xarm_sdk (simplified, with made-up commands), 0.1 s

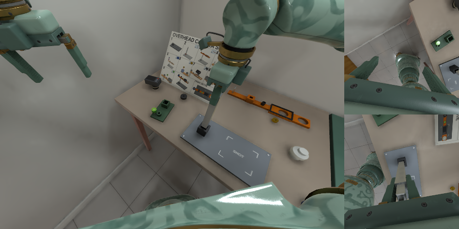R 387 -196 220, -1 0 -100, 65 -76 -1, 23. L 472 218 300, 0 0 -100, 0 -100 0, 110. Base. Camera 159 -14 472, 60 -11 -79, -19 -98 0
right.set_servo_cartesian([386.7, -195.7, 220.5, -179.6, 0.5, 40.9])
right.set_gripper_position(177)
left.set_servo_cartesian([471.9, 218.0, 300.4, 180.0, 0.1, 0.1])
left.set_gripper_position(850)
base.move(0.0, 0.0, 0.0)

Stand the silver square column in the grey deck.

right.set_servo_cartesian([388.1, -196.9, 212.0, -179.5, 0.7, 40.4])
right.set_gripper_position(0)
left.set_servo_cartesian([472.0, 217.8, 300.3, 180.0, 0.0, 0.1])
